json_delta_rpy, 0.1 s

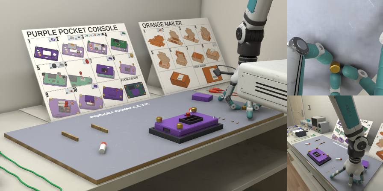R 511 -111 11, 0 0 -100, -23 -97 0, 25, tips 0 -21 133, 110 -36 132, 12 16 132, -12 17 133, -113 -37 129. Base. Camera -617 859 424, 86 -45 -25, -46 -89 2

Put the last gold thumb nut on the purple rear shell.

{"arm": {"grip": 0.15, "thumb": {"thumb_x": 0.0, "thumb_y": 2.1, "thumb_z": -0.1}, "middle": {"middle_x": -1.5, "middle_y": -1.0, "middle_z": 0.0}, "ring": {"ring_x": 1.3, "ring_y": -0.8, "ring_z": 0.0}}}
